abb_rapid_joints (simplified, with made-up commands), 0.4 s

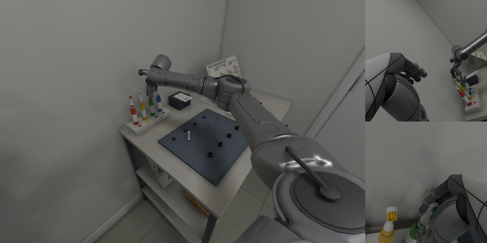R joints 75 50 -65 71 61 -58 63, 873 -293 167, 9 22 -97, 96 -29 2, 28, tips 15 28 134, 25 73 135, 7 72 135, -11 44 71. L joints 41 31 24 133 79 -93 3, 561 226 369, 42 -51 -75, -44 61 -66, 104, tips 9 10 133, 25 -112 135, 6 -113 135, -11 -113 131. Torso joints 686. Base. Head -32 37. Camera 130 -46 559, 67 -42 -61, -53 -85 0
T_ROB_R: MoveAbsJ [74.8,50.4,-65.5,70.7,61.4,-58.4,62.9], v10, fine, tool0;
T_ROB_R: g_MoveTo 28.1;
T_ROB_R: Set_thumb [14.9,28.2,133.9];
T_ROB_R: Set_index [25.5,72.7,135.4];
T_ROB_R: Set_middle [6.8,72.2,135.1];
T_ROB_R: Set_ring [-10.7,43.7,71.2];
T_ROB_L: MoveAbsJ [41.1,30.7,23.6,133.4,79.3,-92.9,3.2], v10, fine, tool0;
T_ROB_L: g_MoveTo 103.7;
T_ROB_L: Set_thumb [8.8,10.0,133.1];
T_ROB_L: Set_index [24.9,-112.4,134.9];
T_ROB_L: Set_middle [6.5,-112.6,135.3];
T_ROB_L: Set_ring [-11.4,-113.2,131.3];
Set_torso [686.0];
Set_base [0.0,0.0,0.0];
Set_head [-32.1,37.1];

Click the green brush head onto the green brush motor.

T_ROB_R: MoveAbsJ [74.8,50.4,-65.5,70.6,61.4,-58.4,62.8], v10, fine, tool0;
T_ROB_R: g_MoveTo 18.8;
T_ROB_R: Set_thumb [15.9,32.1,133.9];
T_ROB_R: Set_index [25.5,67.7,135.4];
T_ROB_R: Set_middle [6.8,67.2,135.1];
T_ROB_R: Set_ring [-10.7,43.7,71.3];
T_ROB_L: Set_thumb [8.8,9.9,133.1];
T_ROB_L: Set_index [24.9,-112.5,134.8];
Set_head [-32.0,37.1];
